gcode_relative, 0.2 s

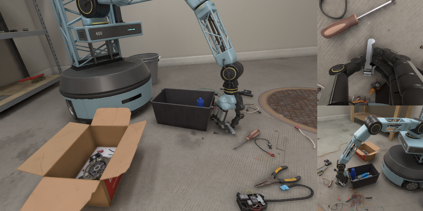R 779 262 26, 6 -3 -100, -56 -83 -1, 16, tips 0 -24 176, 30 18 178, 0 16 178, -30 28 178. Camera 1108 -442 532, -70 55 -45, 65 75 -9

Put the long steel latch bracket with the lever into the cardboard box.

G91 G1 X0.0 Y0.0 Z0.0 A0.0 B0.0 C0.0 S1.3
M100 (ring) 0.0 -1.8 -0.3
